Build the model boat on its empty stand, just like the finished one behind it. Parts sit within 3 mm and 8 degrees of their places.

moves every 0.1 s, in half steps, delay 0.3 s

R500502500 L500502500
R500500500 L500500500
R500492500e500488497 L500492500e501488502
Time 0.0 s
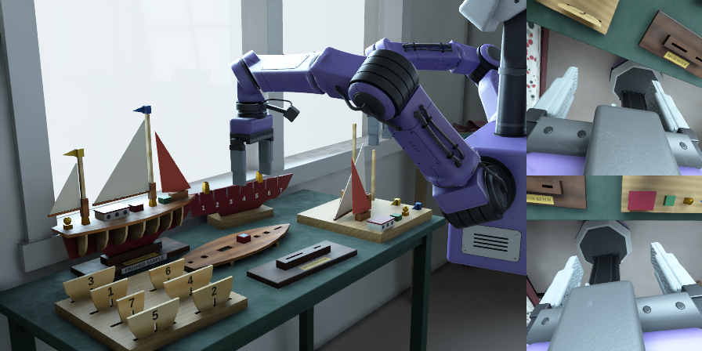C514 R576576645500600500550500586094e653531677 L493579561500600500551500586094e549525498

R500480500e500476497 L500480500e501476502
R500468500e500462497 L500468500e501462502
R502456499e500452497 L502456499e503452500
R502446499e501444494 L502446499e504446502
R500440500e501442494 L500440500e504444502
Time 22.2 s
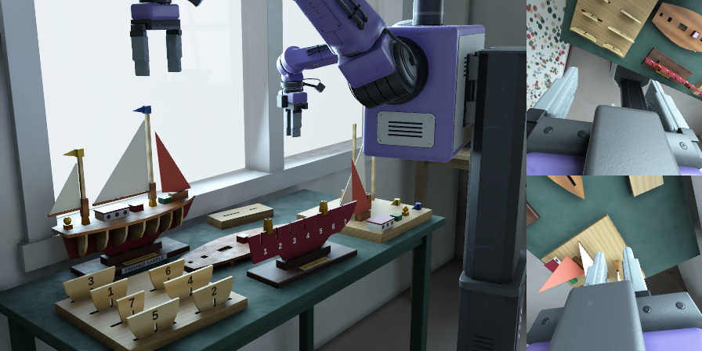C514 R525582706500600500457500590024e607512696 L448522559500600500548500588094e505469497

L499502496 B500500466
R497500497 B500500480
L497502494
R494502497 L497504494
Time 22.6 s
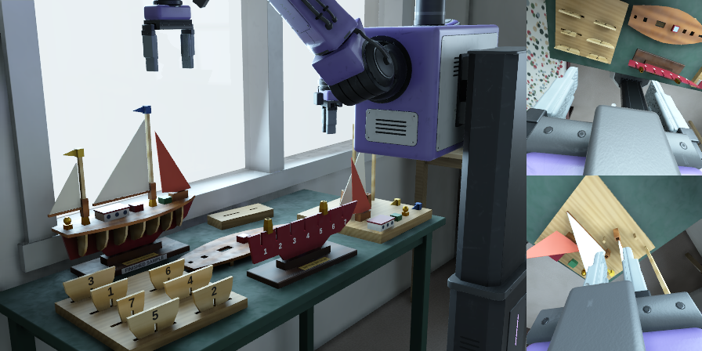C514 R551582716500600500474500596024e630512692 L450523585500600500563500578094e495469514

hold
hold
hold
hold
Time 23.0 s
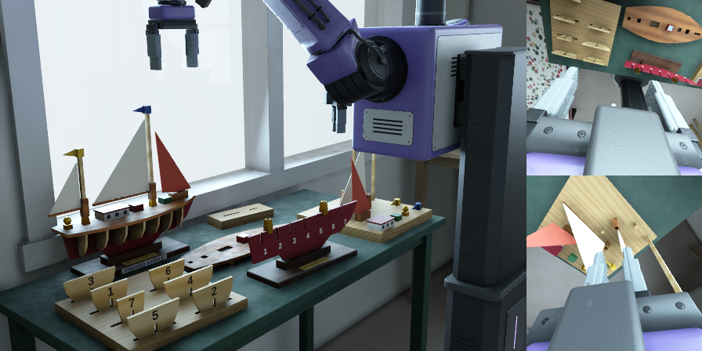C514 R556582718500600500477500597024e635512691 L451522590500600500566500575094e493469517

L494526492500510500460
L484552482500522500460
L476586468500538500460
L469606461500548500468e459556459
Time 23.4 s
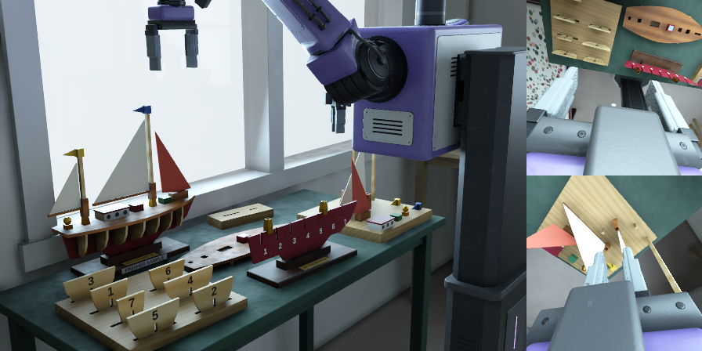C514 R556582717500600500477500597024e634512691 L451523589500600500566500576094e493469517

L466618458500554500500e456566454
L466622458500554500500e457570458
L466622458500556500500e463570461
L467622456500556500500e469570464
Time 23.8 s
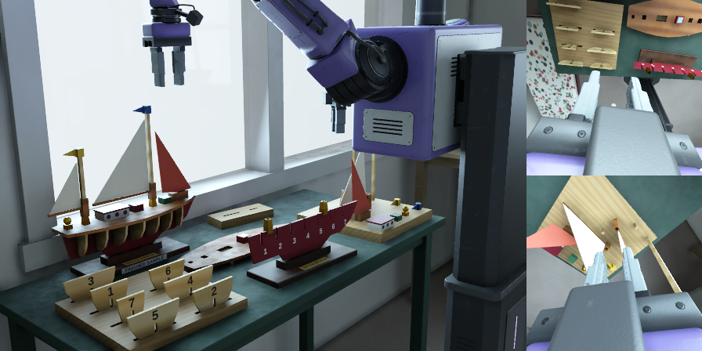C514 R556582717500600500477500597024e634512691 L447534585500600500578500563029e489474512

L467622456500556500500e471572466
L466624455500554500500
L466624455501556501500
L464624456501556501500
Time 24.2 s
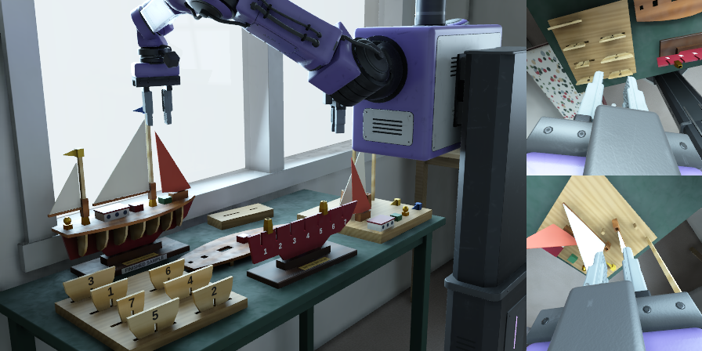C514 R556582717500600500477500597024e634512691 L441554578500600500594500534030e481487506

L466622458501556501500
L466622458499556501500
L464622456499556501500
L464622456500556500500e487556499
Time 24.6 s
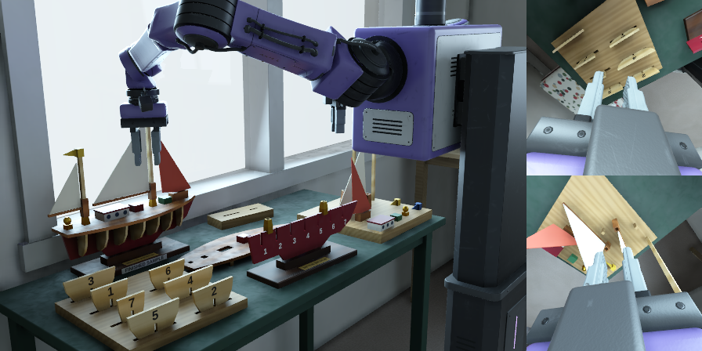C514 R556582717500600500477500597024e634512691 L436575571501600500600499502030e477498502

L464622456501554501500e489554500
L464622456501554501500
L464622456501554501500
L466618458501554501500
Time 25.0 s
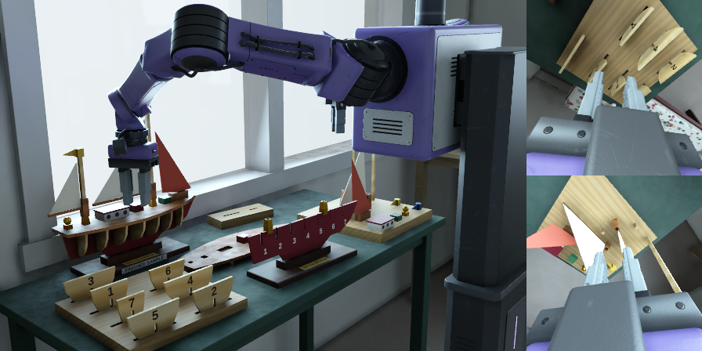C514 R556582717500600500477500597024e634512691 L430595564501600499595499470030e475507502

L471600466501546501500
L477576475501536501500
L486544486
L494520494500510503500
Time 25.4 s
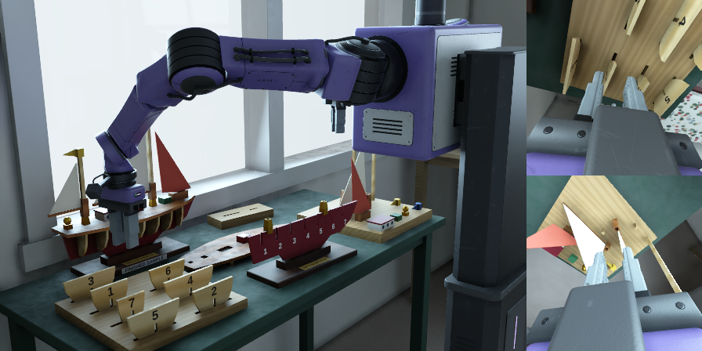C514 R556582717500600500477500597024e634512691 L424616556501600500581499442030e472516505

L499506499
hold
hold
hold
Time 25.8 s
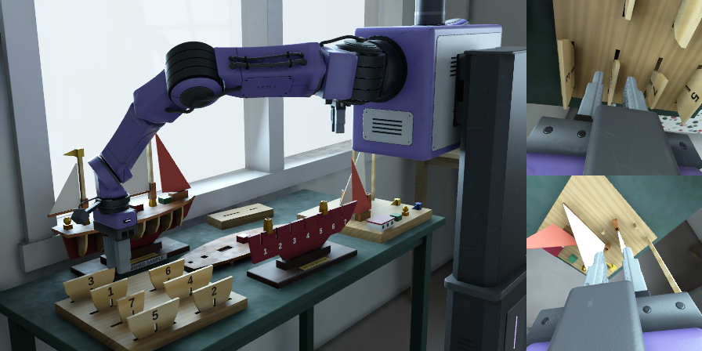C514 R556582717500600500477500597024e634512691 L421625552500600500571500430030e471521508

hold
hold
L499504501
hold
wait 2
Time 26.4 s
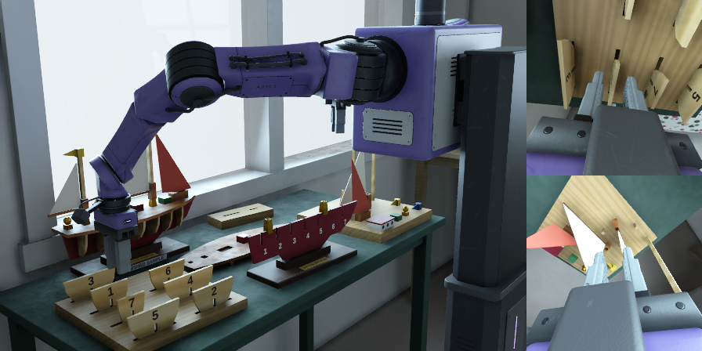C514 R556582717500600500477500597024e634512691 L421625552500600500571500429030e471521508

hold
L501516499
L504530499
L506548497500498500500
L506556497
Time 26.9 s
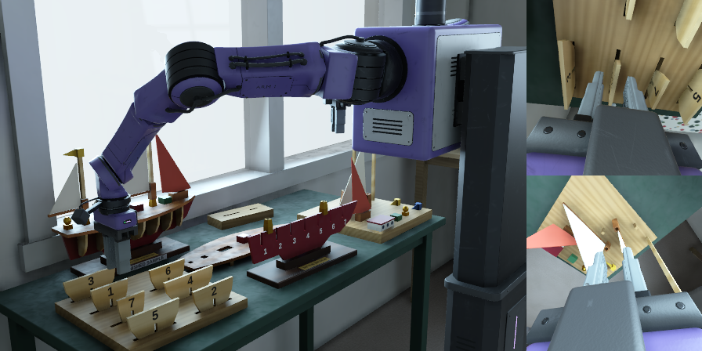C514 R556582717500600500477500597024e634512691 L421626553500600500571500429030e471521508

L504554499
L503542500
L500526500
hold
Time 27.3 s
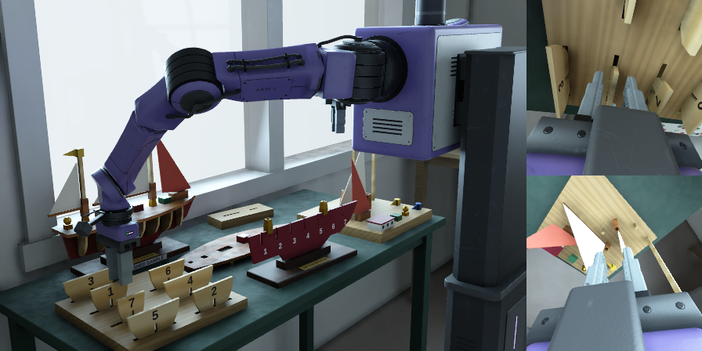C514 R556582717500600500477500597024e634512691 L422632552500600500571500430030e470524510

hold
L500502500500500500470
hold
hold
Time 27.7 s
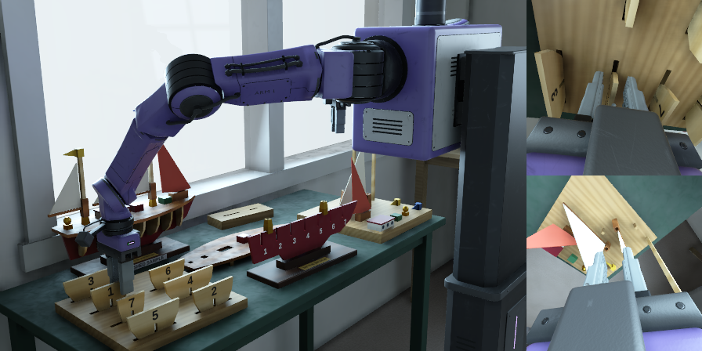C514 R556582717500600500477500597024e634512691 L422637552500600500571500430030e470526513

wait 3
L500492500
L500480500e503492480
L500468500e504482476
L500458500e504478473
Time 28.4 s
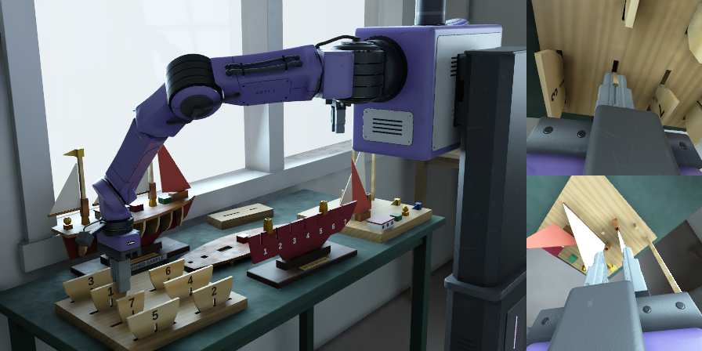C514 R556582717500600500477500597024e634512691 L422637552500600500571500430005e470526513

L504450504500494500500
L513442507500484500500
L537436519500466500500
L564432532500450500500
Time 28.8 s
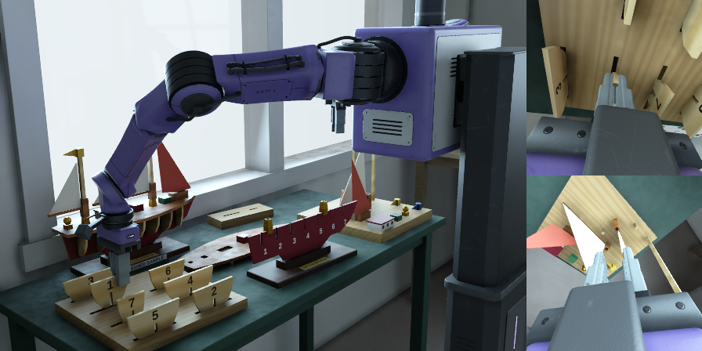C514 R556582717500600500477500597024e634512691 L422632552500600500571500430005e471524510

L588430542499440499500
L601430549500434497500e517460466
L607434551500432497500
L609438554500430497500
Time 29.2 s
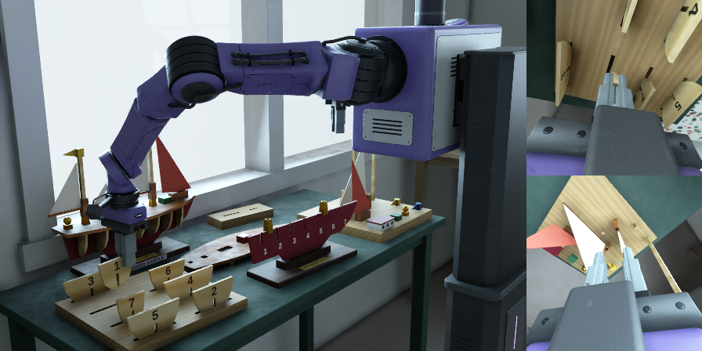C514 R556582717500600500477500597024e634512691 L427622555499600500582501442005e472518504

L612446557500430500500
L615454560499430499500
L618466563499430499500e499454533
L618476565500430497500
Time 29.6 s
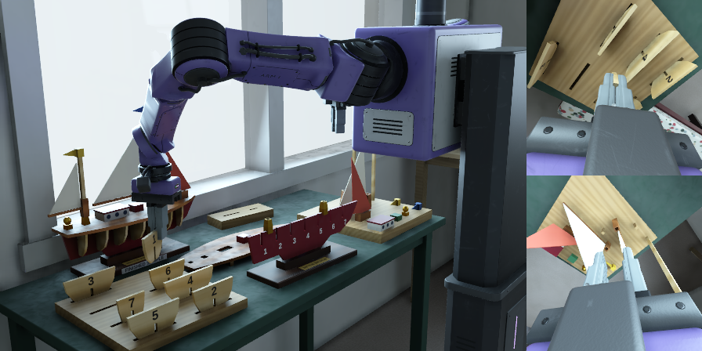C514 R556582717500600500477500597024e634512691 L444610563499600500597501477005e475511500

L617490570501430499500
L617502570501430499500e494452592
L617514572501430499500e495458608
L614520570500434497500e500466615
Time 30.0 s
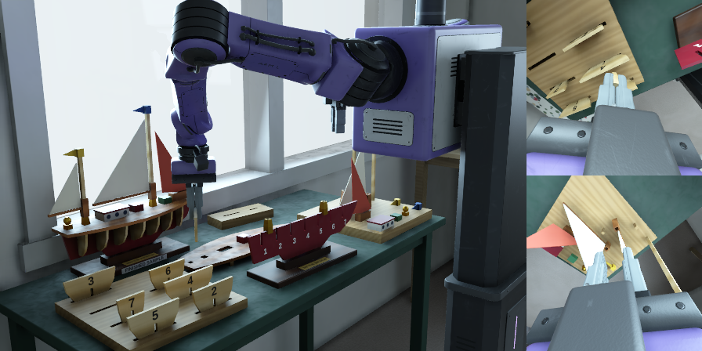C514 R556582717500600500477500597024e634512691 L461603572499600499599501513005e475503504

L597520561501446499500e504476605
L575518546501460499500e506484582
L546514528501476499500
hold
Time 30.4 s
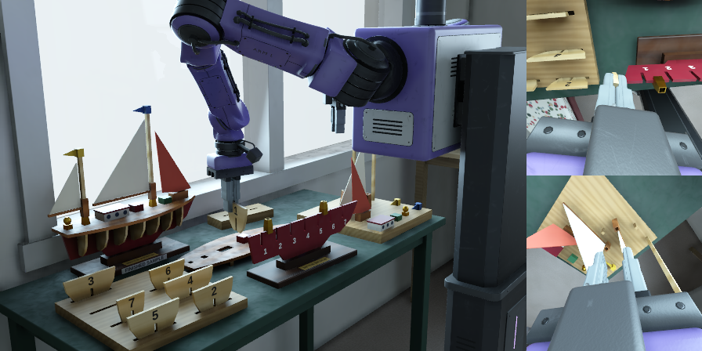C514 R556582717500600500477500597024e634512691 L482603585499600499584501555005e474496522

hold
hold
hold
hold
